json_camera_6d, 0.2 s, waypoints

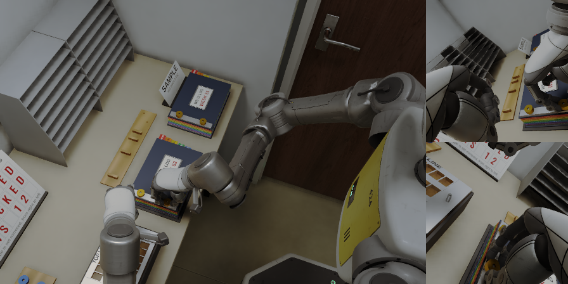R -125 162 1173, -7 57 82, -94 -32 14, 12, tips 16 36 133, 26 65 135, 6 63 135, -11 46 60. L -209 166 1046, -13 33 94, 18 94 -30, 0, tips 25 -69 94, 24 -58 110, 6 -43 69, -11 -41 63. Base. Camera 1128, 8 -57 -82
{"right": {"position": [-0.125, 0.162, 1.173], "rotation": [-0.336, 0.759, -0.558, -0.939, -0.317, 0.136], "gripper": 0.012, "thumb": [0.016, 0.036, 0.133], "index": [0.026, 0.065, 0.135], "middle": [0.006, 0.063, 0.135], "ring": [-0.011, 0.046, 0.060]}, "left": {"position": [-0.209, 0.166, 1.046], "rotation": [0.975, -0.131, 0.177, 0.181, 0.935, -0.304], "gripper": 0.000, "thumb": [0.025, -0.069, 0.094], "index": [0.024, -0.058, 0.110], "middle": [0.006, -0.043, 0.069], "ring": [-0.011, -0.041, 0.063]}, "base": [0.000, 0.000, 0.000]}

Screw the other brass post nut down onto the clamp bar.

{"right": {"position": [-0.125, 0.162, 1.172], "rotation": [-0.321, 0.768, -0.554, -0.944, -0.306, 0.122], "gripper": 0.000, "thumb": [0.016, 0.045, 0.130], "index": [0.025, 0.061, 0.133], "middle": [0.006, 0.059, 0.133], "ring": [-0.011, 0.046, 0.061]}, "left": {"position": [-0.209, 0.166, 1.046], "rotation": [0.975, -0.132, 0.177, 0.181, 0.935, -0.304], "gripper": 0.000, "thumb": [0.024, -0.067, 0.101], "index": [0.023, -0.050, 0.075], "middle": [0.006, -0.043, 0.069], "ring": [-0.011, -0.041, 0.063]}, "base": [0.000, 0.000, 0.000]}
